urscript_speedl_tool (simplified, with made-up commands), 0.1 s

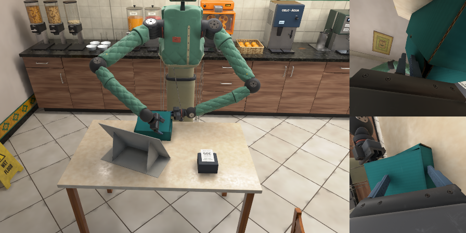R -90 1030 1494, 43 75 50, -3 57 -82, 100. L -77 1017 1639, -100 2 -7, 7 12 -99, 11. Base. Camera 1136, 0 54 84, 100 -1 0

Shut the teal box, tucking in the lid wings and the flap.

right: speedl(in_tool([-0.003, 0.004, 0.012, -0.25, 0.06, -0.15]), a=5)
right: rq_move(23)
left: speedl(in_tool([0.053, -0.002, -0.004, 0.00, -0.05, 0.33]), a=5)
left: rq_move(227)
set_base([0.000, 0.000, 0.00])
